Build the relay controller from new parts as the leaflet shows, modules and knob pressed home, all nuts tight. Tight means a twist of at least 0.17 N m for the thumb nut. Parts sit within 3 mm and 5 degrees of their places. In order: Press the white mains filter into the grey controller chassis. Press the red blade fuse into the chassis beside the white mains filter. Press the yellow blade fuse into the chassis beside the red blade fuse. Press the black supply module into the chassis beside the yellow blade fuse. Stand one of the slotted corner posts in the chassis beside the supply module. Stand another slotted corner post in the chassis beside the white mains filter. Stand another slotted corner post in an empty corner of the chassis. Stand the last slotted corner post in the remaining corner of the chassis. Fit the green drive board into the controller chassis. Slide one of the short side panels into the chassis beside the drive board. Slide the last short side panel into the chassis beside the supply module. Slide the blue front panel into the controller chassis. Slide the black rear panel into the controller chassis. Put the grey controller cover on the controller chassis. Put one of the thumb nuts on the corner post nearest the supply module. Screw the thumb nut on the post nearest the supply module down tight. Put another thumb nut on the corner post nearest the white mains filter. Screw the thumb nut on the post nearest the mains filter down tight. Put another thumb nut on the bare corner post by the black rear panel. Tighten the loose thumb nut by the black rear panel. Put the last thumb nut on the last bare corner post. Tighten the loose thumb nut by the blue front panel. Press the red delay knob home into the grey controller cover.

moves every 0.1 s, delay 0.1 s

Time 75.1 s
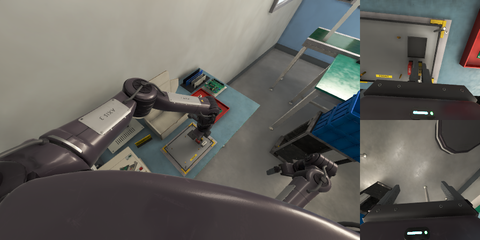C558 R627678279500600500401500517110e553626228 L530682331500600500573500569008e470574315 E510558

L498506499500500500500
L498500499500500500510
L498499499500500500508
L498498499
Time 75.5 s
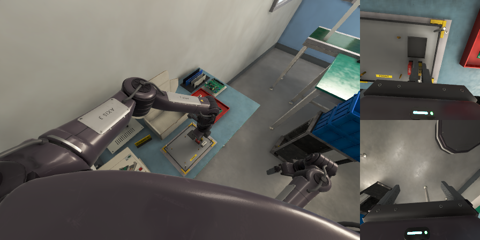C558 R627678278500600500401500517110e552625226 L530681330500600500573500569011e468573314 E510558

hold
hold
L498496499
L499493500
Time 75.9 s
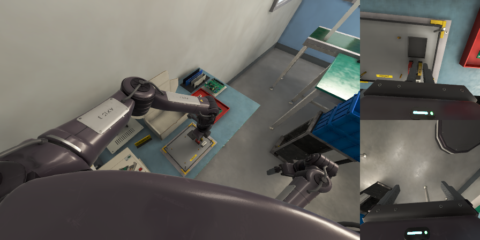C558 R627677278500600500401500517110e552625226 L529680330500600500573500569016e468573315 E510558

L499488500
L498482498
L494469498
L486459497
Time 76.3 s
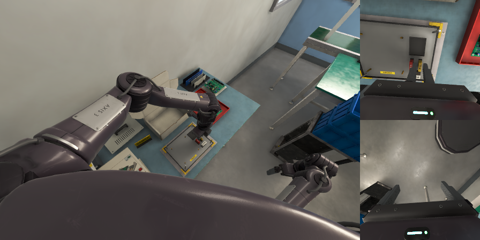C558 R627678278500600500401500517110e552625226 L528672330500600500573500569016e464568317 E510558

L470460496500497500500
L455466494500493500500
L445473492500487500500
L441478491499481500500e443485500
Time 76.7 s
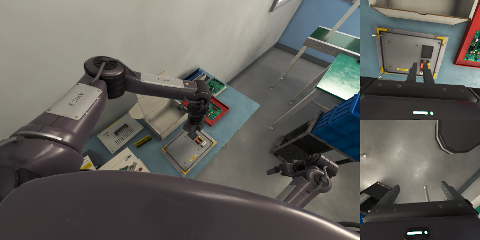C558 R627678278500600500401500517110e552625226 L511657328500600501565499576016e443560321 E510558

L440480491499476500500e444480495
L440480492499473500500e443481489
L441481492499471501500e442486483
Re502500500 L439483492500470501500e446483478
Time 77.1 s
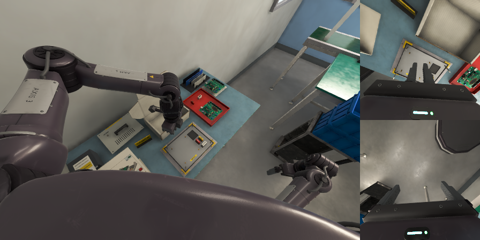C558 R627677278500600500401500517110e552625226 L486647325500600500530500595016e417552316 E510558

L439486492500469501500e447484472
L439488493499468500500e448493465
L438491494499467500500e448497458
L438493494500465500500
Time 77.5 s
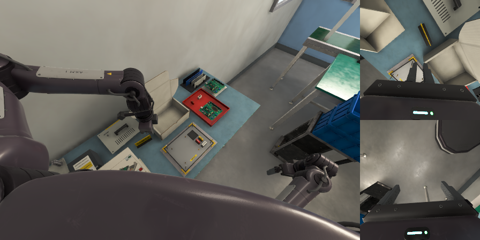C558 R627678278500600500401500517110e553625226 L459643322500600500481500598016e393548300 E510558

L438495494500464500500
L438497492500464501500
L438498491500464501500
L440500490500464500500
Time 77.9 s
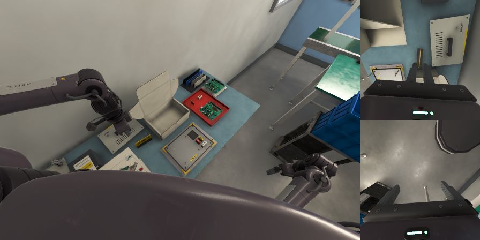C558 R627678278500600500401500517110e553625226 L431641319500600500432500573016e377550275 E510558

L440502488500463500500
L439503487500463501540
L440504485499464501540e494507453
L442505482500464500540e497505457
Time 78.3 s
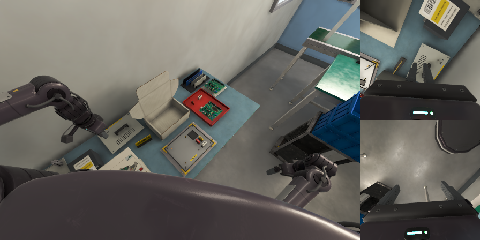C558 R627678278500600500401500517110e553625227 L404643314500600500403500525016e371553252 E510558

L444507478500464500540e499495461
L445508473500465501540e501490463
L448509469500466501500
L451510465500468500500
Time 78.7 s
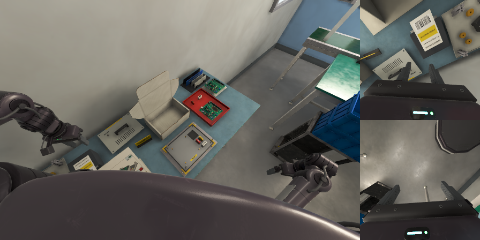C558 R627677278500600500401500517110e553625227 L380646303500600500404500470056e372550235 E510558

L453511462500469500500
L454512461500470501500e507501472
L455512460500471501500e507503474
L455512459500473500500e507503480
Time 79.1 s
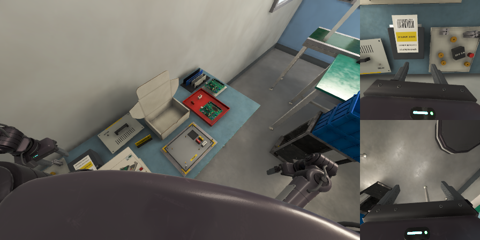C558 R627677278500600500401500517110e554625227 L359652286500600500428500430059e375550222 E510558

L456511458500476500500e506502484
L457511458500478501500e505502488
L460515460500484501500e502505494
L464520464500491501500
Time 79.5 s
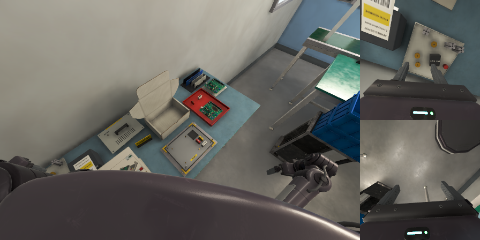C558 R627677279500600500401500517110e554625227 L339658268500600500455500411059e378552217 E510558

L475526474
L486530485
L494524494
L499515498
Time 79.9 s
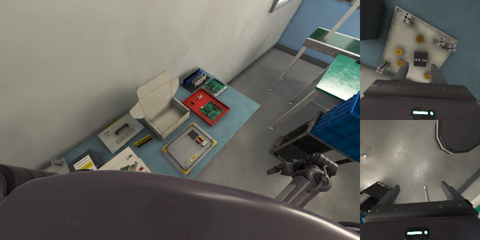C558 R628677279500600500401500517110e554625227 L331670260500600500457500410059e376556221 E510558

hold
hold
L501499499
hold
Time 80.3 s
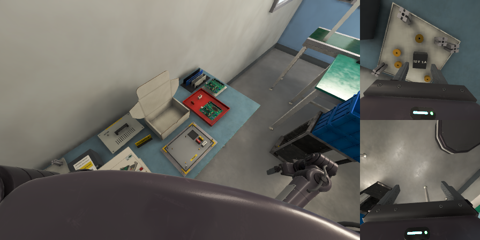C558 R627677279500600500401500517110e554625227 L331672260500600500457500410059e376557221 E510558

L500500500
L501504500
L501509499
L501517499
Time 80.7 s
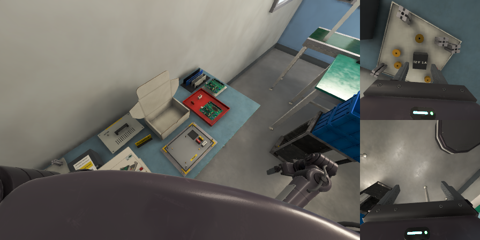C558 R627677279500600500401500517110e554625227 L331674260500600500457500410059e376558222 E510558

L501522499
L500518499
L500511499
L501504499
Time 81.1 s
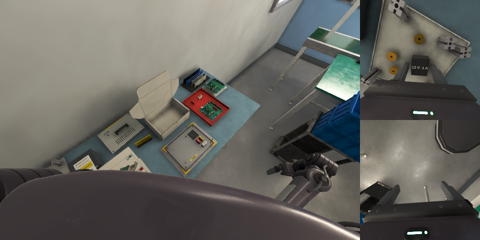C558 R628677278500600500401500517110e554625227 L331682260500600500457500410059e375562226 E510558

hold
hold
L501499499501500500460
L501500499501500500460
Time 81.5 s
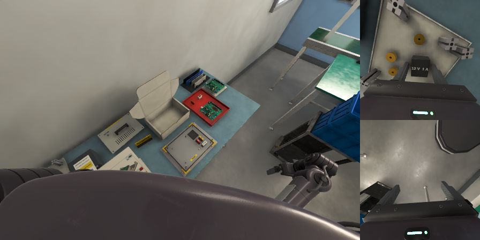C558 R627677278500600500401500517110e554625227 L331682260500600500457500410059e375562226 E510558

L500499499500500500460
L500499499
L501499499
L501499499500500500460
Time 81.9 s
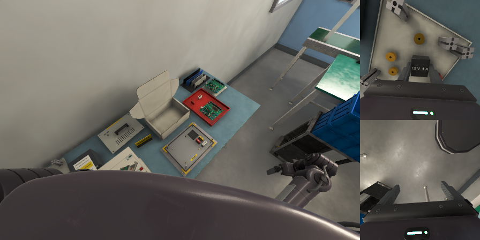C558 R627677279500600500401500517110e554625227 L331682260500600500457500410043e375562226 E510558

L501499499500500500490
L501499499500500500490
L501499499500500500490
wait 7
L503500498
hold
hold
hold
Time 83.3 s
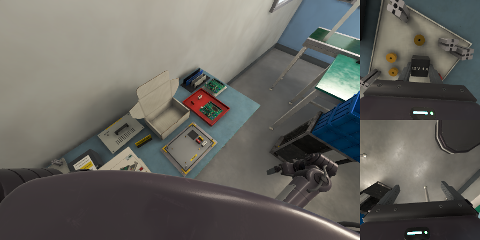C558 R627677279500600500401500517110e554625227 L332682260500600500457500410043e375562225 E510558

L501498499
L501495499
L500491499
L501486500
L504474502
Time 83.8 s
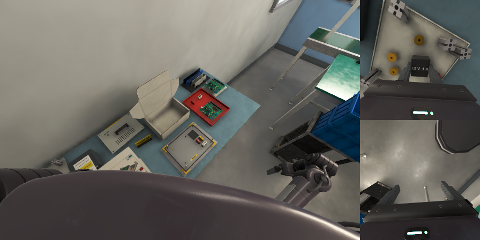C558 R628677278500600500401500517110e554625227 L332680260500600500457500410043e376560224 E510558

L508463506
L519460516500502500500
L531464527500505500500e503490489
L538471535500512500500
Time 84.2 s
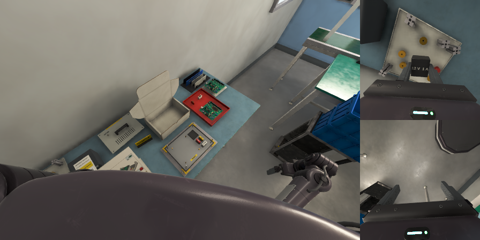C558 R628677279500600500401500517110e554626227 L338665266500600500455500411043e377553218 E510558

L541476539500519499500
L543479540500524499500
L544481539500526500500
L545482538500528500500e493499519
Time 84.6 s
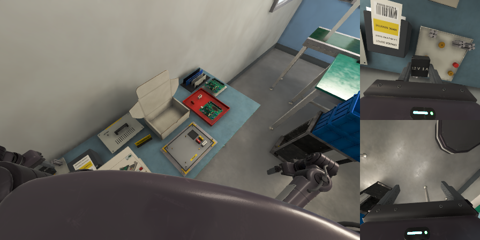C558 R627677278500600500401500517110e554625227 L356654283500600500430500429043e375549222 E510558

L546482537501530499500e494500522
L548484536501531499500e493501527
L549486535500532500500e492503533
L551487533500534500500
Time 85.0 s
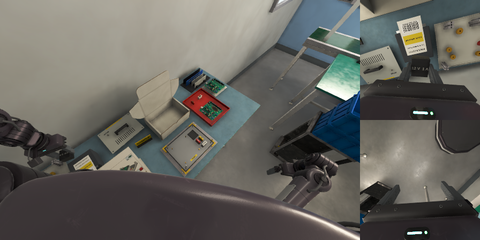C558 R627677278500600500401500517110e554626227 L376648300500600500405500468043e372551234 E510558

L553488529500535500500
L555490524500536500500
L557492519500536500500
L559493515500536499500
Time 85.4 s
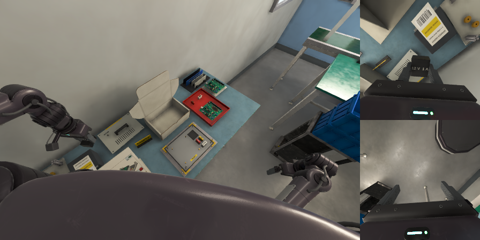C558 R627677278500600500401500517110e553625227 L400643312500600500403500522043e371551251 E510558

L561494513501537499500
L562496511500537500500
L561497510500537500500
L561498508500537499500e523500557
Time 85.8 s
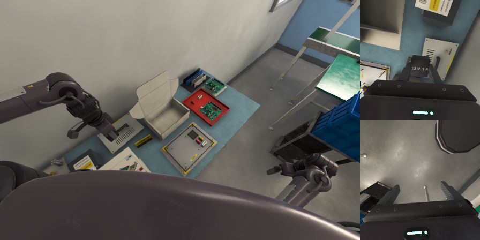C558 R627677278500600500401500517110e553625227 L427641318500600500430500572043e376553274 E510558

L562500507500536499500e529499556
L562501506501536500500e536499556
L562504504501535500500e543493555
L561506505500534499500e550489550
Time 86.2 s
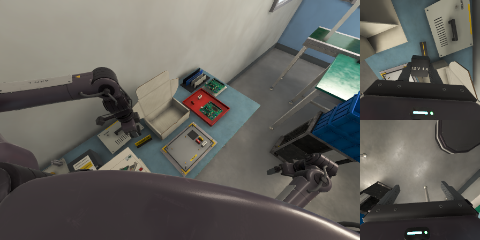C558 R627677278500600500401500517110e553625226 L454642321500600500480500598043e392551298 E510558

L560509506500533499500e553494544
L559512507500532500500
L558515509500530500500
L557519512500528499500
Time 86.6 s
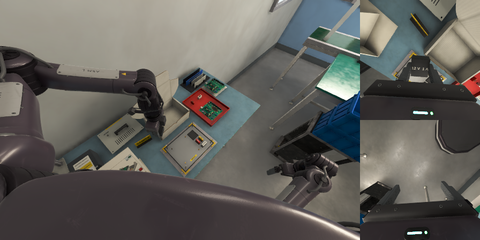C558 R627677278500600500401500517110e553625226 L480647325500600499530501595043e416551316 E510558

L555521513501527499500
L554523514501525499500
L553524514501522499500
L547526513501515499500
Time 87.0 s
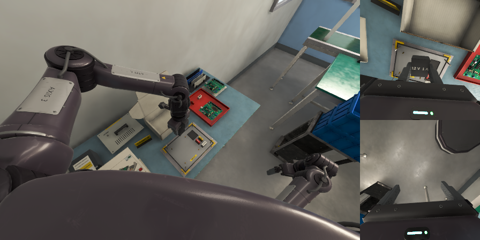C558 R627677278500600500401500517110e552625226 L505657331500600499565501576043e442557321 E510558

L538530511501507500500
L524533507500502500500
L512532504
L503525502501500499500
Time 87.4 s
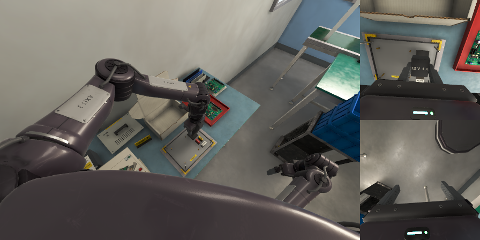C558 R627678278500600500401500517110e552625226 L520671335500600498573501569043e458566318 E510558

L499515500
L498506499
hold
hold
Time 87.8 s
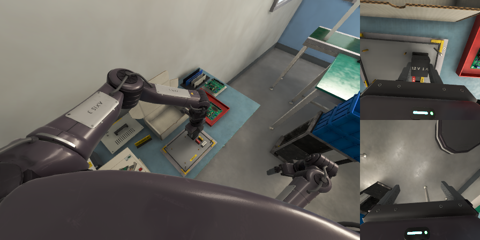C558 R627678278500600500401500517110e552625226 L521677336500600499573500569043e460569318 E510558

hold
hold
L498499500
L496499500
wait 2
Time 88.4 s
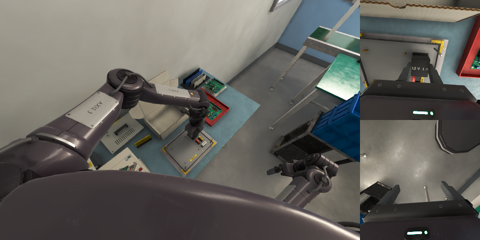C558 R627678278500600500401500517110e552625226 L520677336500600499573500569043e459569318 E510558

hold
L499502499
L499505499
L499506499
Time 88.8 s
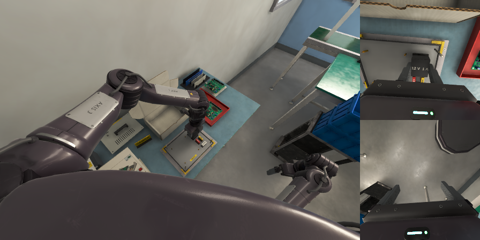C558 R627678278500600500401500517110e552625226 L520679336500600499573500569043e460570317 E510558

L499506499
L499507499
L499509499
L499510499
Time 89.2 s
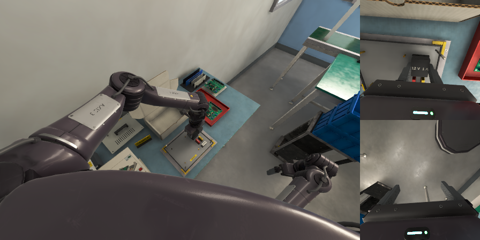C558 R627678278500600500401500517110e552625227 L520681337500600500573500569043e461571317 E510558

L499512499
L499513499
hold
hold
L499506499
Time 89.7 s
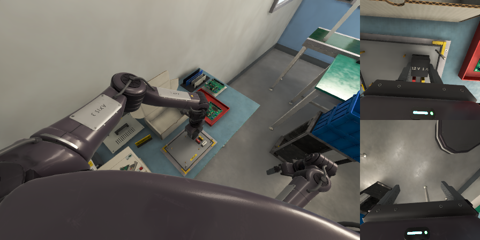C558 R627678279500600500401500517110e553626228 L521681337500600500573500569043e462572318 E510558

L499500499500500500511
L499499499
hold
hold
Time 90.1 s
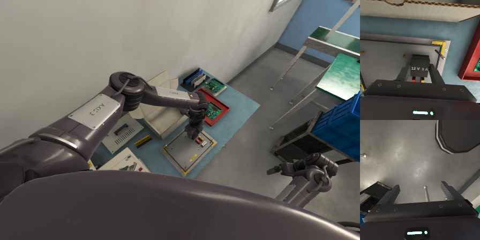C558 R627677278500600500401500517110e552625226 L520681336500600500573500569054e460571317 E510558

L499498498
L499496499
L499492499
L498487499
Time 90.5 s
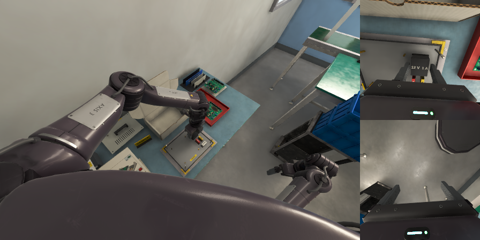C558 R627677278500600500401500517110e552625226 L520679336500600499573500569054e460570317 E510558

L498480499
L494468498e490478507
L487459496e480473508
L472459491500498500500
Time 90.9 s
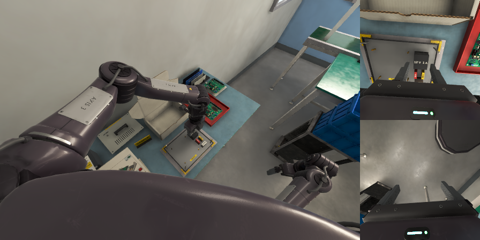C558 R627677278500600500401500517110e552625226 L517666335500600500573500569054e453561320 E510558

L457465487499495500500
L448471485499492500500
L444476484500489500477
L443479483500487500500
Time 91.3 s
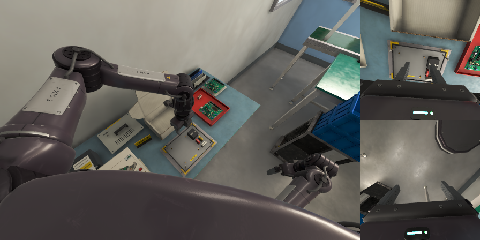C558 R627677278500600500401500517110e552625226 L497652329501600500564500577054e430554320 E510558

L443480484499486500500e444486483
L442482486499486501500
L441485488500485501500
L440488490500483500500
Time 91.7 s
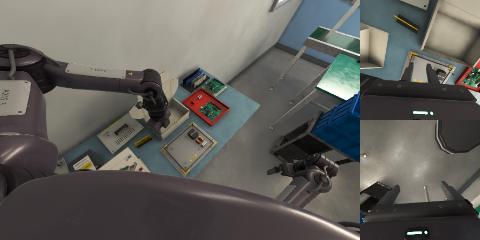C558 R627677278500600500401500517110e552625226 L472645324501600500546500589031e404549309 E510558

L439490491499483500500
L439493492499483501500
L439496492500482501500
L439497490500482501500
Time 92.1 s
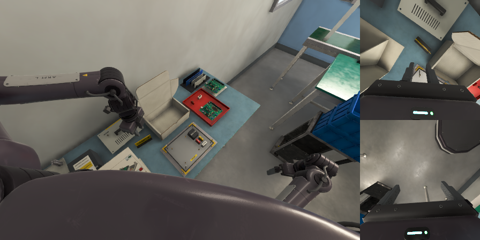C558 R627677278500600500401500517110e553625226 L445641320501600500520500598031e383550288 E510558

L441498488500482500500
L441500484500482500500
L441502481500482501500
L442504479500481501500
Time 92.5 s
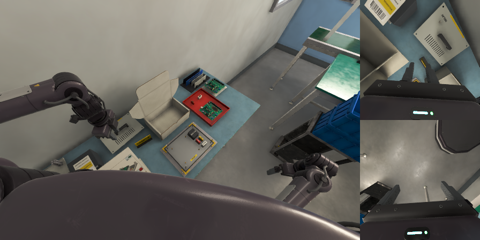C558 R627677278500600500401500517110e553625227 L418641314501600500492500600031e372552261 E510558

L445505477500482500500
L447506473500483500500
Re501500501 L448507470500483501500e502489455
L450509466500483501500e505485458
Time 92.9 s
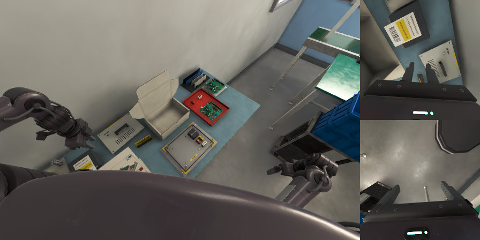C558 R627677278500600500401500517110e553625227 L394645303501600500465500594031e372551237 E510558

L453510462500484501500
L457512459500485501500
L460512456500486500500
L465511452500487500500e515494462
